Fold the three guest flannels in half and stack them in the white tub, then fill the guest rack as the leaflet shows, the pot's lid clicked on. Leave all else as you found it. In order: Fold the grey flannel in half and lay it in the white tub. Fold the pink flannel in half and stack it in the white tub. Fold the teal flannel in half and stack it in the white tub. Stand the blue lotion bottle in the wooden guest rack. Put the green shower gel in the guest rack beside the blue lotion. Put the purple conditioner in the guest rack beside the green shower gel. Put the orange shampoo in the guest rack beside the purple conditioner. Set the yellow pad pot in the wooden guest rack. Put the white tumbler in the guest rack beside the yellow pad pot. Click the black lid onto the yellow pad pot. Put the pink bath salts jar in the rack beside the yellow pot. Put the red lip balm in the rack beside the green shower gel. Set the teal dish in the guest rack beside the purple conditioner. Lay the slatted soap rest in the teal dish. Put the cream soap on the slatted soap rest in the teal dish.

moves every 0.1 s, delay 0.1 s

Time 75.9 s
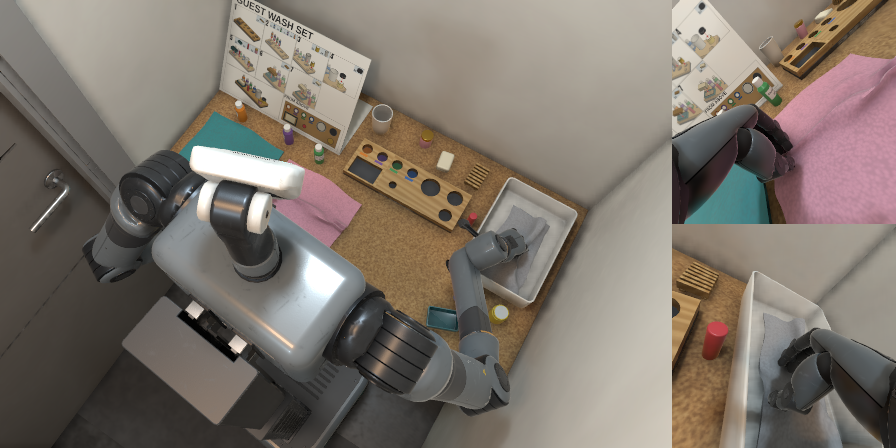C570 R602847362500600500587500549040t517519624i526575625m506575625r485575621e561763269 L457849406500600500440500420007t517465623i525442624m506439624r487445621e386764329

hold
R499502500
Rm500499500
Rt500504500i500497500m500497500r500497500
Rt500506500i500495500m500495500r500494500
Rt500506500m500495500
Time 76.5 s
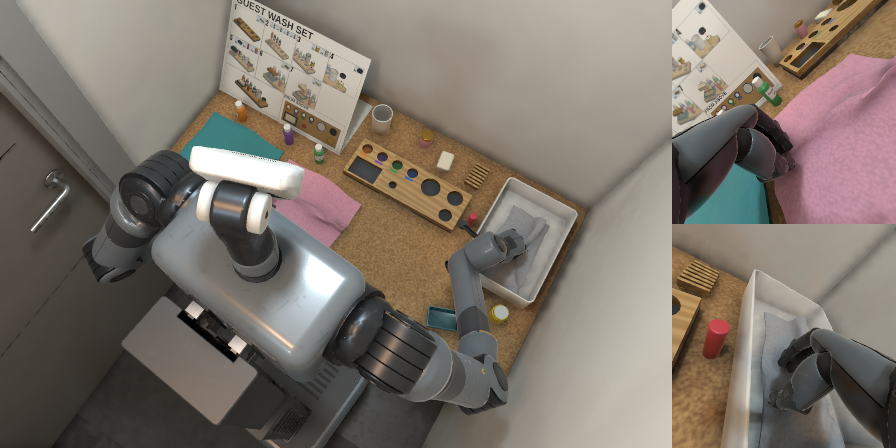C570 R602847362501600500587499549037t517521624i526574625m506574625r485573621e561763269 L457849406500600500440500420007t517465623i525442624m506439624r487445621e386764329

Rt500505500i500495500m500495500r501494500
Rt500505500i500495500m500495500r501494500
Rt500505500i500495500m500495500r501494500
Rt500505500i499495500m500495500r501494500
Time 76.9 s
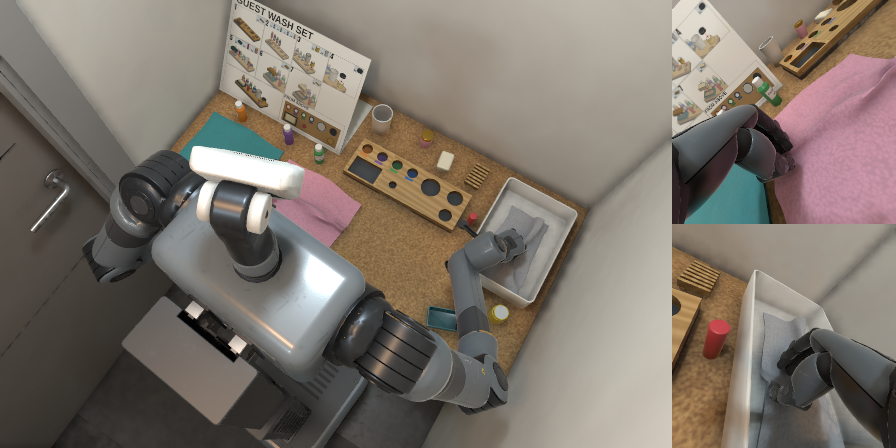C570 R602847362501600500587499549024t517527624i525568625m506568624r486566621e561763269 L457849406500600500440500420007t517465623i525442624m506439624r487445621e386764329

Rt500505500i499495500m500495500r501494500
Rt500506500i499494500m500495500r501494500
Rt500506500i499494500m500495500r501494500
Rt500506499i499494499m500495500r501494499
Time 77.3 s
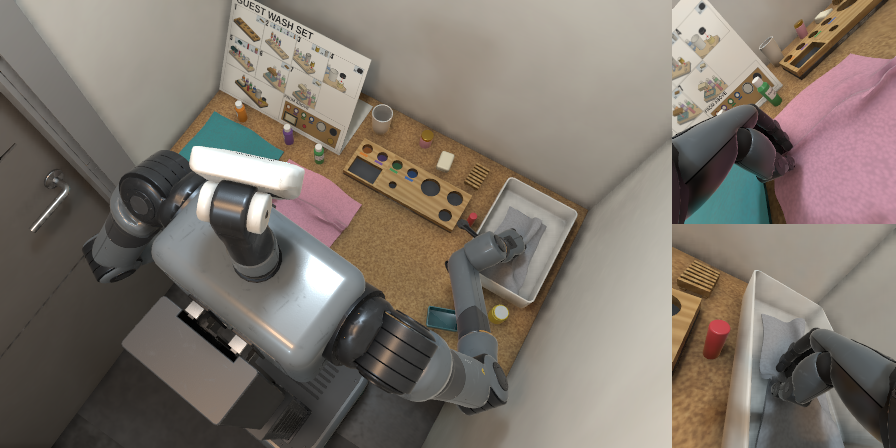C570 R602847362501600500587499549013t517533624i525562625m506562625r486559621e561763269 L457849406500600500440500420007t517465623i525442624m506439624r487445621e386764329

Rt500507499i499493499m500495500r501494499
Rt500507499i499493499m500495500r501494500
Rm500495500
Rt500502499i500498499m500494499r500495500
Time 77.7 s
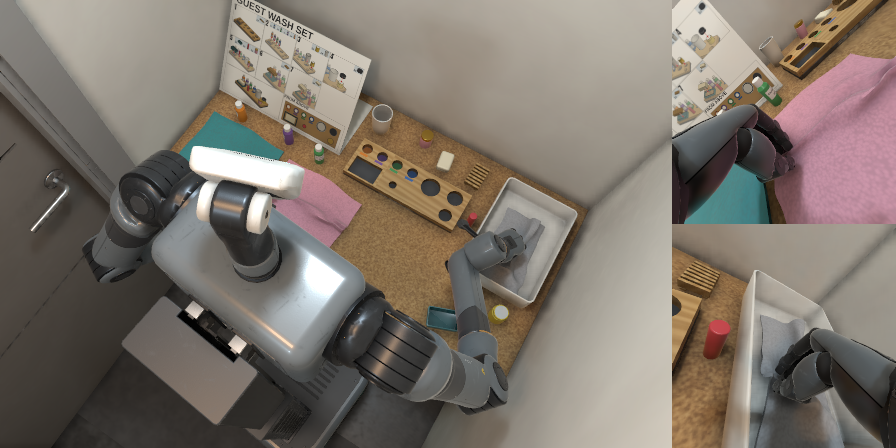C570 R602847362501600500587499549006t516536624i524558625m506558625r487552621e561763269 L457849406500600500440500420007t517465623i525442624m506439624r487445621e386764329

Rm500494499
Rm500493499
Rt501504499m500499500r500500499
Rt502517495i499492498m500496498r500502500
